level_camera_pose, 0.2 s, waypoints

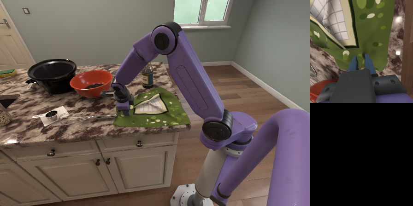R -145 483 535, -1 95 30, 4 30 -95, 24. Camera 524, 0 62 78, 100 0 0
R464621384499595530504530405024

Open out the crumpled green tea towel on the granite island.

R467614385497596527520527406027
